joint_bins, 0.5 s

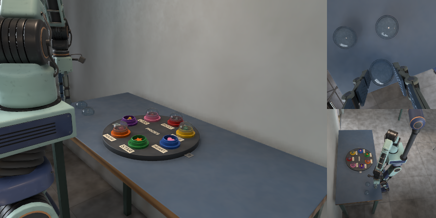R joints -56 35 1 111 0 33 66, 278 386 75, 0 1 -100, -16 -99 -1, 50. Torso joints 416. Base. Camera -154 -673 412, 66 68 -33, 73 -69 4

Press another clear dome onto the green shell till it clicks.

167 93 128 186 127 104 88 78 128 128 128 128
